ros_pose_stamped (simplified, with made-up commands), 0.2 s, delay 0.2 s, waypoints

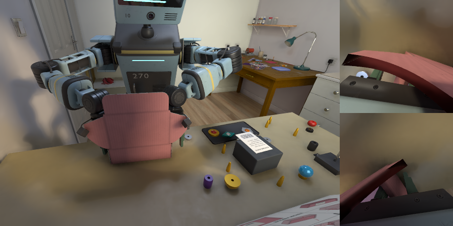R 585 -154 31, 11 8 -99, -28 -95 -11, 37. L 569 97 33, 14 1 -99, 17 -99 2, 52. Base. Camera 1083 19 476, -86 10 -49, 10 99 2
right_pose: {position: {x: 0.5851, y: -0.1541, z: 0.0307}, orientation: {x: -0.987, y: 0.142, z: -0.051, w: 0.047}}
right_gripper: {position: 0.0366}
left_pose: {position: {x: 0.5693, y: 0.0973, z: 0.0330}, orientation: {x: 0.994, y: 0.086, z: 0.070, w: 0.002}}
left_gripper: {position: 0.0524}
base: {forward: 0.0000, left: 0.0000, turn_left: 0.000}

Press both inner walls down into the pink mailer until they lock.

right_pose: {position: {x: 0.5871, y: -0.1559, z: 0.0280}, orientation: {x: -0.988, y: 0.129, z: -0.070, w: 0.047}}
right_gripper: {position: 0.0398}
left_pose: {position: {x: 0.5706, y: 0.0969, z: 0.0304}, orientation: {x: 0.993, y: 0.084, z: 0.088, w: 0.004}}
left_gripper: {position: 0.0508}
base: {forward: 0.0000, left: 0.0002, turn_left: 0.000}
